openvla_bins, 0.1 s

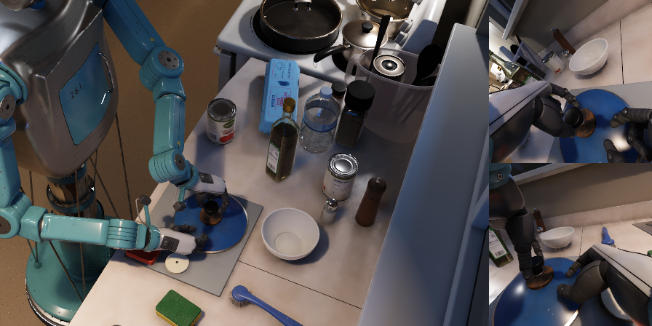R -121 182 1668, 38 -10 92, 85 44 -30, 9, tips 18 29 124, 16 64 124, 7 44 73. L -88 114 1673, -6 63 77, -92 26 -29, 11, tips -3 -30 124, 32 -68 125, 6 -43 72. Camera 1448, 6 -63 -77

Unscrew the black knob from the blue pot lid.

128 128 128 128 128 128 38 128 128 128 128 128 128 128 128 128 128 128 128 128 128 128 45 130 130 128 126 126 128 128 128 128
